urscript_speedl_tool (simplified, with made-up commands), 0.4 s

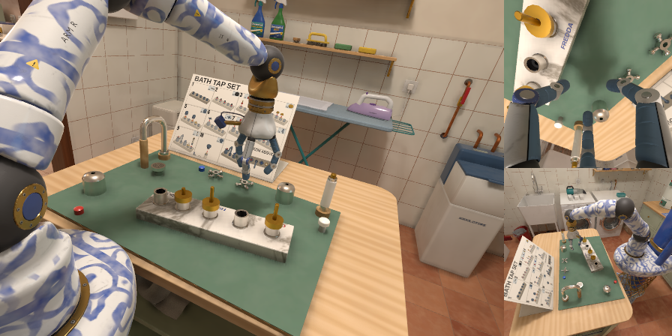R 40 311 633, 0 100 -1, 33 1 94, 64, tips 0 -40 147, 35 20 147, -35 20 147. Base. Camera 440, 6 44 90, 99 -13 0

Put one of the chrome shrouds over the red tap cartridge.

speedl(in_tool([-0.148, 0.129, 0.038, 0.00, 0.00, -1.60]), a=5)
rq_move(140)
set_thumb([0.000, 0.000, 0.000])
set_index([0.000, 0.000, 0.000])
set_middle([0.000, 0.000, 0.000])
set_base([0.000, 0.000, 0.000])
